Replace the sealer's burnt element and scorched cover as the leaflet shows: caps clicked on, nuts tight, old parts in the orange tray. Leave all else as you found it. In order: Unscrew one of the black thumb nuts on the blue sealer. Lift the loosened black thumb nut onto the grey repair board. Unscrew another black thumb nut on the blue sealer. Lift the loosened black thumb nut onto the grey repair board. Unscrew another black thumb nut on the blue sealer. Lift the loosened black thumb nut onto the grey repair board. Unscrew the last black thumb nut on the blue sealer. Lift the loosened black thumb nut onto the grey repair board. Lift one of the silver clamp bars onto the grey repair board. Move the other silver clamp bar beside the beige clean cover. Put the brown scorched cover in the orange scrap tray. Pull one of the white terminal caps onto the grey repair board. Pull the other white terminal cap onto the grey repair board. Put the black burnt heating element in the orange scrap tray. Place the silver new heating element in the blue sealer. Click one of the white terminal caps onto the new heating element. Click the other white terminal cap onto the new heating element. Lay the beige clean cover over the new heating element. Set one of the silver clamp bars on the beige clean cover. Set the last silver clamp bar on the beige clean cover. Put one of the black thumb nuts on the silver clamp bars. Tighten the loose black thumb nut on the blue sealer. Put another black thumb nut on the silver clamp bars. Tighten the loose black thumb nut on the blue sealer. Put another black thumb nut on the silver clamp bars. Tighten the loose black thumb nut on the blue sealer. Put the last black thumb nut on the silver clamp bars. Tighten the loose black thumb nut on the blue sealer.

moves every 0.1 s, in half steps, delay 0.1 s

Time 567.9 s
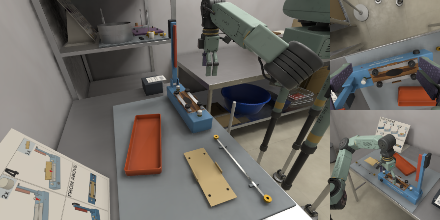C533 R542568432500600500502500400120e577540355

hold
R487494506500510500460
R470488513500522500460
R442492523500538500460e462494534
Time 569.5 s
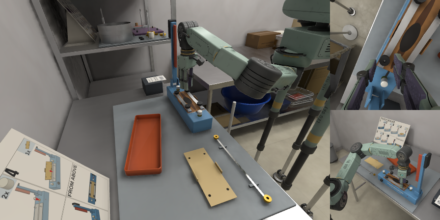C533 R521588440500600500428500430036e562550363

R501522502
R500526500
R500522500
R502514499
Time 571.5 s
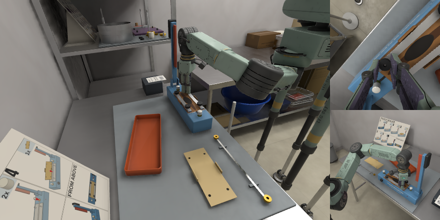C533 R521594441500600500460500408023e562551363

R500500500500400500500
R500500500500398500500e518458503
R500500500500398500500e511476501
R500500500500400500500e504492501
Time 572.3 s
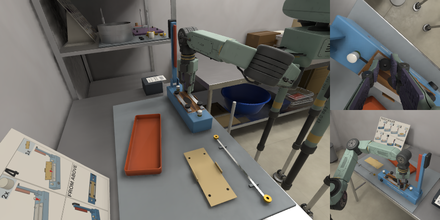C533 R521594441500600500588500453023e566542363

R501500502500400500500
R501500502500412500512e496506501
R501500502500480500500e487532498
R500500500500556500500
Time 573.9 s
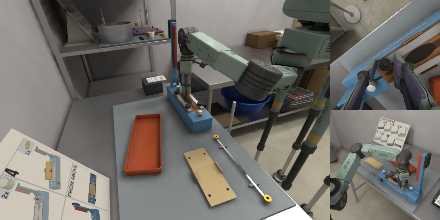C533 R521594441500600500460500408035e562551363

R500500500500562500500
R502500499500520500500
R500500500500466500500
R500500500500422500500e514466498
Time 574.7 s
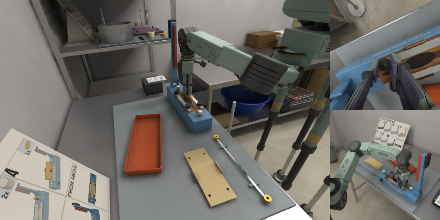C533 R521594441500600500507500400023e565545363

R500500500500400500500e507480504
R500500500500402500500e502494501
R500500500500400500500e502494501
R500500500500400500500e500500500
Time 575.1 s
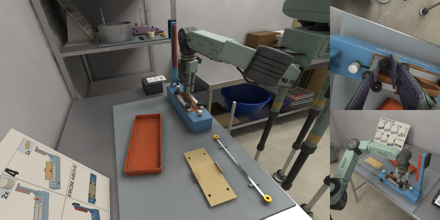C533 R521594441500600500565500424022e566542363

R500500500500398500500e500500500
R500500500500400500500e498506499
R500500500500400500500
R500500500500412500512e496510499
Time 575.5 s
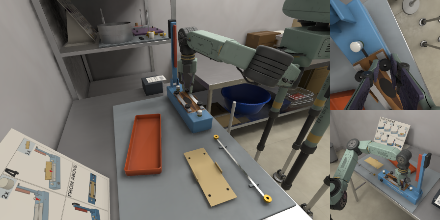C533 R521594441500600500599500489022e566542363

R500500500500482500500
R500500500500556500500
R500500500500594500500
R501500502500602500500
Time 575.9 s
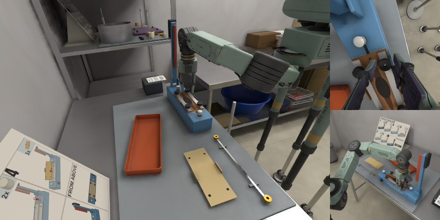C533 R521594441500600500599500487035e565546363

R498500501500600500500e492520500
R500500500500598500500e498504501
R500500500500598500500e498502501
R500502500500598500500e502494499
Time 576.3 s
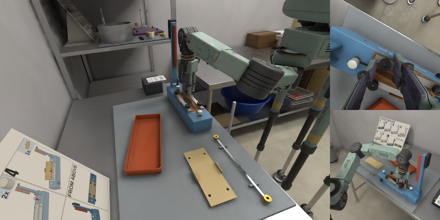C533 R521594441500600500557500418035e563550363

R500502500500602500500
R500500500500598500500e500500500
R500500500500600500500e504494499
R500498500500600500500
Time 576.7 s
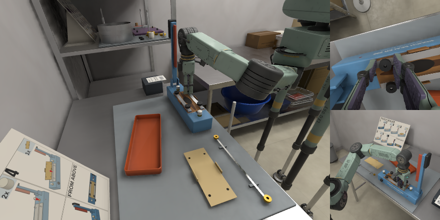C533 R521594441500600500496500400035e562551362

R500500500500600500500
R500500500500594500466e494516500
R500500500500560500500
R500500500500518500500
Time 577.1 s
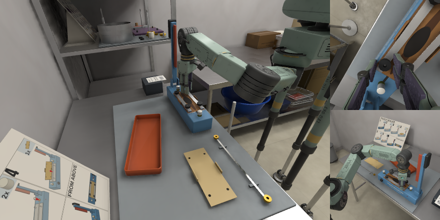C533 R521594441500600500433500426032e561554363

R500500500500464500500
R500500500500422500500e514466498
R500500500500402500500
R500500500498396501500
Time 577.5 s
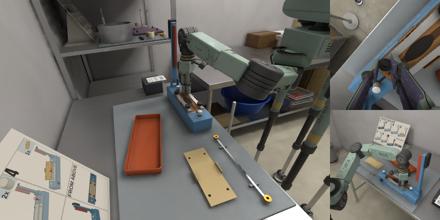C533 R521594441500600500460500408023e563551362

R500500500498398501500
R500500500500400500500
R500500500500400500500e509482502
R500500500500398500500e504492501
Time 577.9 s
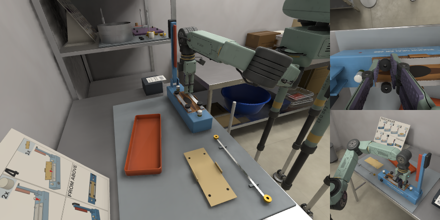C533 R521594441500600500533500406022e566543363

R500500500500398500500e504492501
R500500500500400500500e500500500
R500500500500398500500e500500500
R500500500500398500500e496508499
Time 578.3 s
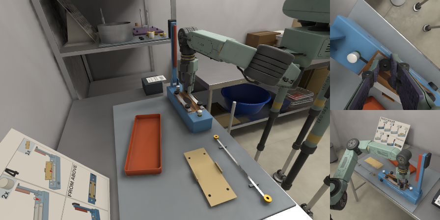C533 R521594441500600500588500453022e566541363

R500500500500398500500
R500500500500408500500e496506501
R500500500500440500500
R500500500500476500500e496512499
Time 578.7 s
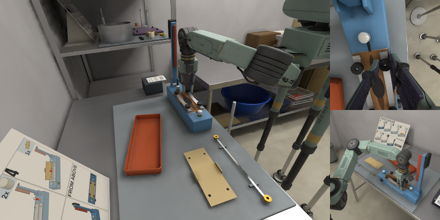C533 R521594441500600500598500520022e566542363

hold
hold
R500500500500542500512
R500500500500582500500
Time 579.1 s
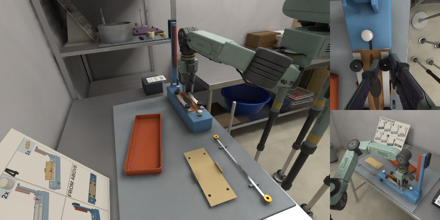C533 R521594441500600500598500521022e566543363

R500500500500598500500
R500500500500600500500
R500502500500600500500e494514500
R500502500500600500500e499498502
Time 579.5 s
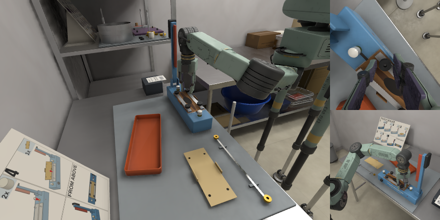C533 R521594441500600500587500451034e563550362

R500500500500598500500e499498502
R500500500500602500500e501494502
R500500500500600500500
R500500500500598500500e500500500
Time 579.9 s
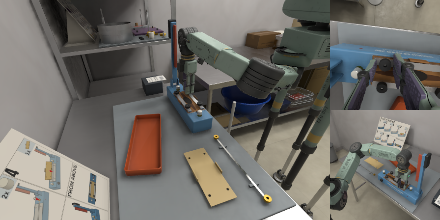C533 R521594441500600500531500405034e563550362

R500500500500598500500e502494501
R500498500498600501500
R500500500500600500500
R500502500500594500466
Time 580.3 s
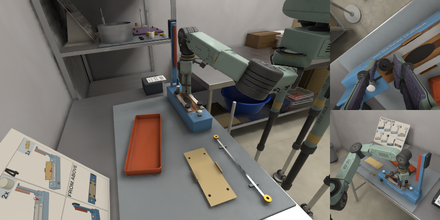C533 R521594441500600500451500413034e562553363

R500500500500560500500e496508501
R501498502500518500500e508476500
R500500500500464500500e518454499
R499500498500422500500
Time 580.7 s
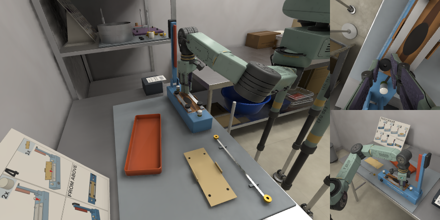C533 R521594441500600500433500426023e562553363

R499500498500402500500
R500500500500398500500e509478502
R500500500500400500500
R500500500500398500500
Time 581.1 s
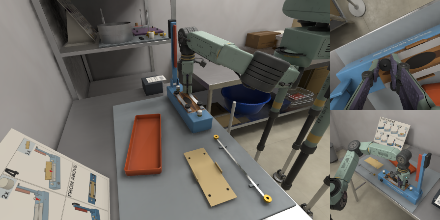C533 R521594441500600500497500400022e565545363

R500500500500398500500e509476504
R500500500500402500500e500498500
R502500499500400500500e498502501
R502500499500398500500e498506499
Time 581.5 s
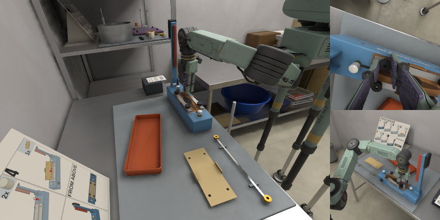C533 R521594441500600500566500425022e566541363

R500500500500400500500e498504501
R500500500500398500500e501496502
R500500500500400500500e498502501
R501500502500414500512
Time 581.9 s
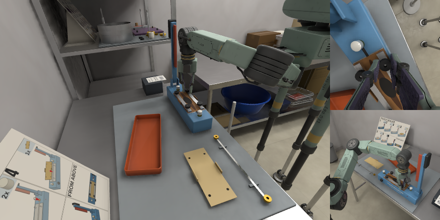C533 R521594441500600500599500490022e566542363

R501500502500482500500
R501500502500556500500
R500500500500594500500
R499502498500600500500
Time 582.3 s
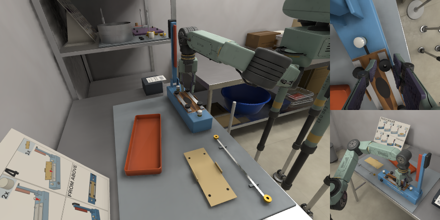C533 R521594441500600500599500487034e565543363

R500500500500600500500
R500500500499598498500
R500500500500600500500e497504503
R500502500500602500500
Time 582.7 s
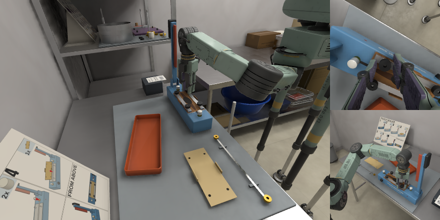C533 R521594441500600500565500424034e562551362

R500500500498600501500e504488501
R498500501500600500500e502492501
R500498500500602500500e500500500
R500500500500602500500e500498500
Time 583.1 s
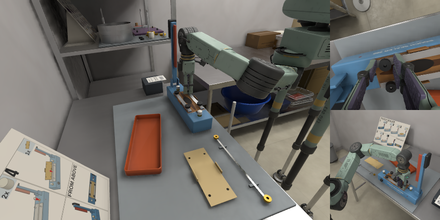C533 R521594441500600500496500400034e563550363

R500502500500598500500
R500500500500592500466
R500500500500562500500
R500500500500518500500
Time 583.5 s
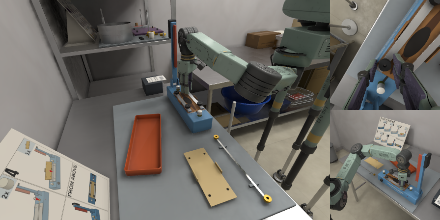C533 R521594441500600500431500427028e561554363

R500500500500464500500
R499500498500422500500e514468498
R499500498500402500500
R499500498500400500500
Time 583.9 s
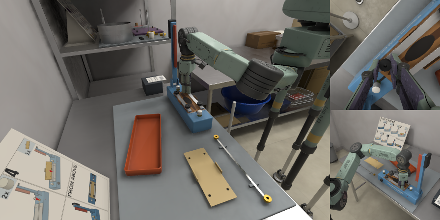C533 R521594441500600500461500408023e563551362

R499500498500398500500
R499500498500398500500
R500500500500398500500e509476504
R500500500500398500500e505488503
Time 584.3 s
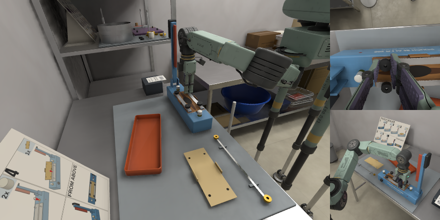C533 R521594441500600500533500406022e566543363

R502500499499398498500e504490501
R502500499499398498500e500500500
R502500499500400500500e498502501
R502500499500398500500e496508499
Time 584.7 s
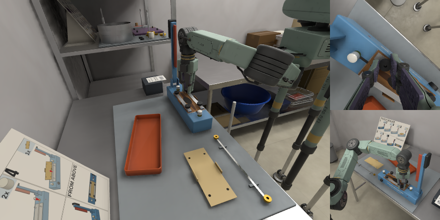C533 R521594441500600500589500454022e566541363

R502500499500400500500
R500500500500406500500e496506501
R501500502500442500500
R501500502500478500500
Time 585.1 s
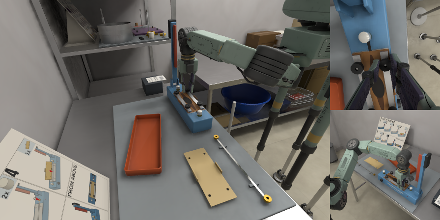C533 R521594441500600500598500521022e566542363

hold
hold
R501500502502542499512
R501500502502582499500
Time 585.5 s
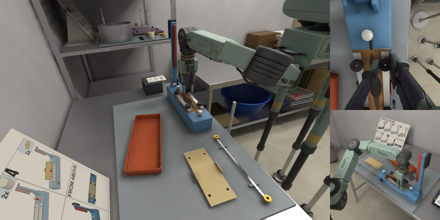C533 R521594441500600500598500522022e566542363

R501500502500600500500
R500500500500600500500
R500500500500600500500e496512499
R499500498500600500500
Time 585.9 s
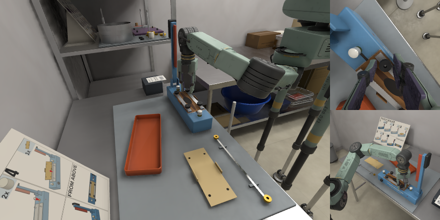C533 R521594441500600501588500452034e563550362

R500500500498600501500e496506501
R500500500500600500500e501494502
R500500500500602500500
R500500500500600500500e500500500
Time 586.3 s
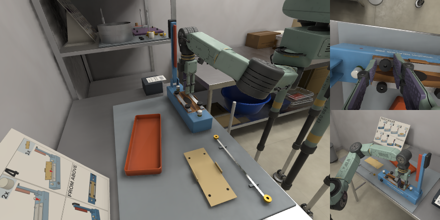C533 R521594441500600500533500406034e563550362

R500500500500602500500e501496502
R500498500498600501500
R500500500500598500500
R500502500500592500466e500500500
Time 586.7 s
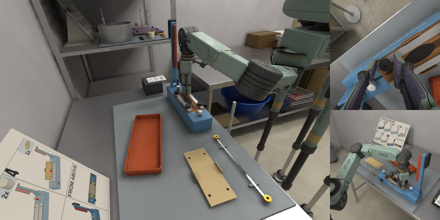C533 R521593441500600500452500412034e561553363

R500500500500562500500e508480500
R500498500500518500500
R500500500500464500500
R499500498500422500500
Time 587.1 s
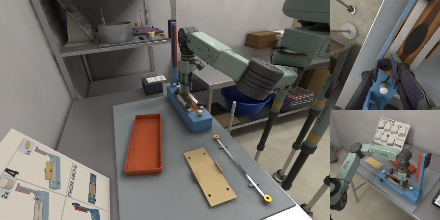C533 R521593441500600500433500426023e562551363

R499500498500402500500
R499500498500400500500
R499500498500398500500
R499500498498398501500e507480502
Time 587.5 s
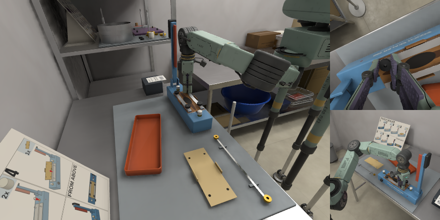C533 R521593441500600501507501400022e566543363

R499500498498400501500
R500500500500398500500e501496502
R500500500500398500500e498504501
R500500500499400498500e496506501
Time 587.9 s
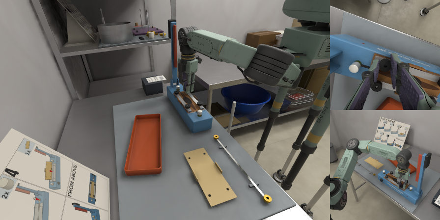C533 R521593441500600500566500424022e566541363

R500500500499398498500e498502501
R502500499500400500500e502494501
R502500499500400500500e500500500
R502500499500412500512
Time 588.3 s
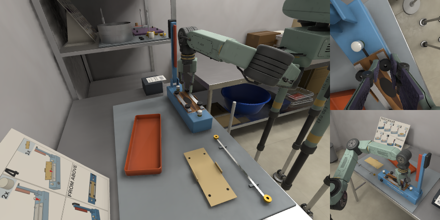C533 R521593441500600500599500489022e566541363

R500500500500482500500
R500498500500556500500
R500500500499594498500
R500500500500600500500
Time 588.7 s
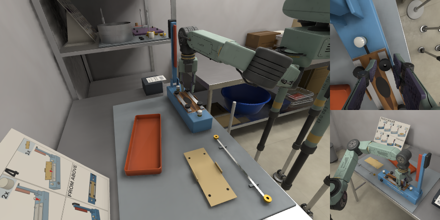C533 R521593441500600500599500487034e566543363

R501500502500600500500
R500500500500602500500e492520500
R500500500500602500500e498504501
R500500500500600500500
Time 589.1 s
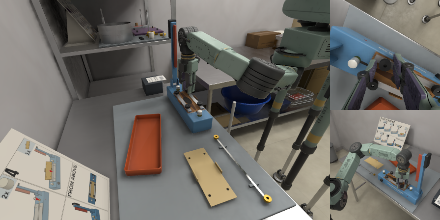C533 R521593441500600500557500418034e563550362

R500500500500600500500e500498500
R498502501500600500500e501496502
R500498500498600501500e502490501
R500500500500602500500e502496499
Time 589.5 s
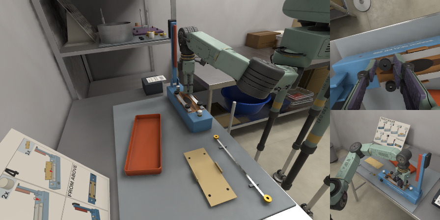C533 R521593441500600500497500400034e563550362

R500500500500602500500
R500500500500594500466
R500500500500562500500
R500500500500518500500
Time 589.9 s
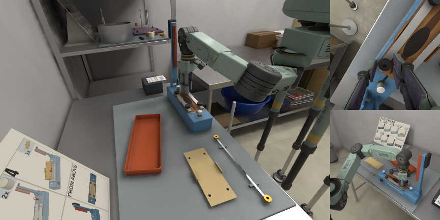C533 R521593441500600500431500427029e561553363

R500500500500464500500
R499500498498422501500
R499500498498402501500
R499500498500398500500
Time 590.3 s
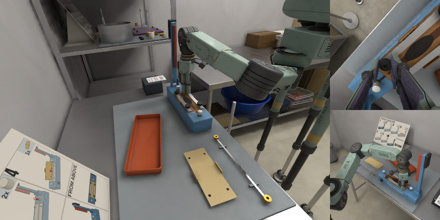C533 R521593441500600500469500405023e563549363

R499500498500396500500e520454503
R500498500500396500500
R500498500500400500500e509480502
R500498500500400500500e501496502
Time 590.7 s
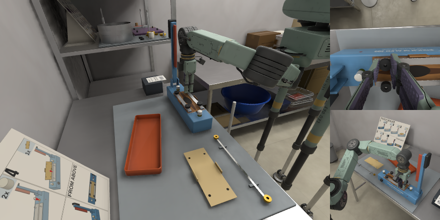C533 R521593441500600500535500406022e566542363

R502498499500400500500e502492501
R502498499500400500500e500498500
R502498499500400500500
R500498500500400500500e500502500
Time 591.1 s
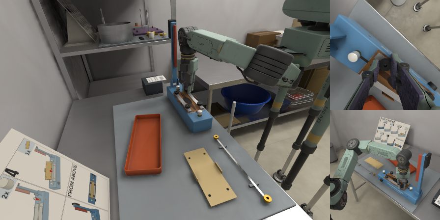C533 R521593441500600500588500453022e566541363

R500498500500398500500e500502500
R500498500500406500500e495512497
R501498502500440500500e493514498
hold
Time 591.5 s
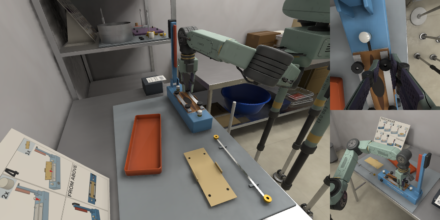C533 R521593441500600500598500521022e566542363

hold
R501498502500500500500
hold
hold
R501498502502542499512
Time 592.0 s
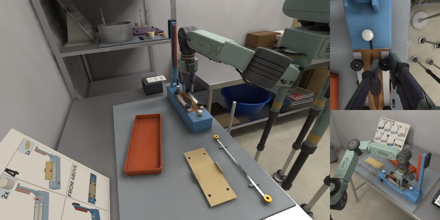C533 R521593441500600500597500525022e566543363

R501498502502582499500
R501498502500602500500
R500500500498602501500
R500502500500602500500e498508499
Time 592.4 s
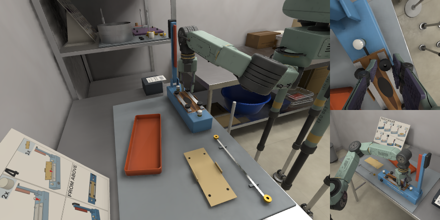C533 R521593441500600500598500479035e563548363

R500502500500598500500
R501500498500600500500e498506501
R500500500500602500500e502496499
R500500500500600500500
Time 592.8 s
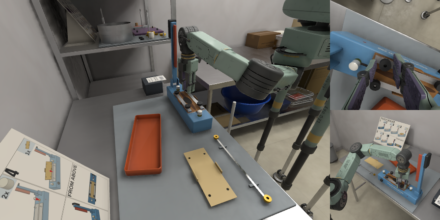C533 R521593441500600500557500418034e562551363

R500500500500600500500e502492501
R500502500500600500500e502494501
R500498500498602501500
R500500500500600500500e498502501
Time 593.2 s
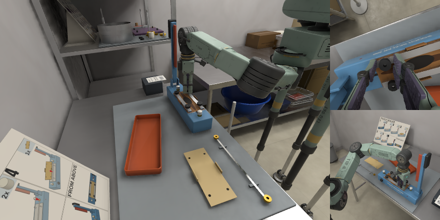C533 R521593441500600500487500401034e563550363

R498502501500594500466
R500498500500558500500e500500500
R500500500500520500500
R499500498500466500500
